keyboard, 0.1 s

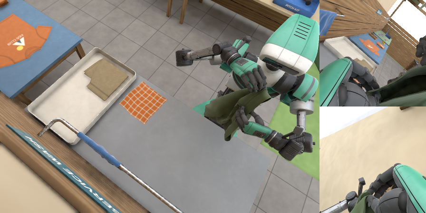R 427 593 361, 57 48 -67, 4 -83 -56, 0, tips 15 47 120, 20 59 125, 5 53 123, -12 52 122, -28 54 109. L 409 699 309, -10 26 96, 99 1 10, 2, tips 16 -41 122, 21 -57 124, 4 -59 124, -12 -59 122, -27 -61 109. Base. Camera 1234, 5 91 41, 100 -6 0

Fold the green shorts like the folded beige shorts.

L> d1 z4 thumb 0 -3 0 index 0 1 0 middle 0 2 0
